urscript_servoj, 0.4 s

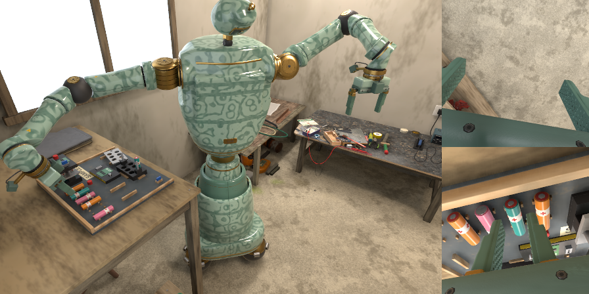R joints 85 82 -97 63 -108 113 -9, 338 -606 56, -28 30 -91, -76 -65 2, 27. L joints 26 122 -19 120 144 -90 43, 342 456 252, 0 0 -100, 0 100 0, 110. Torso joints 280. Base. Camera 1129 -240 629, -85 17 -50, 20 98 0
servoj([1.4884, 1.4306, -1.6850, 1.0957, -1.8891, 1.9740, -0.1609]) # right
rq_move(193) # right
servoj([0.4554, 2.1326, -0.3238, 2.0917, 2.5153, -1.5738, 0.7513]) # left
rq_move(0) # left
set_torso([0.280])
set_base([0.000, 0.000, 0.0000])

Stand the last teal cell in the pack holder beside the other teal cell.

servoj([1.4652, 1.4178, -1.6878, 1.0783, -1.8618, 1.9495, -0.1602]) # right
servoj([0.4534, 2.1323, -0.3223, 2.0913, 2.5154, -1.5739, 0.7518]) # left
set_base([0.000, 0.000, 0.0003])
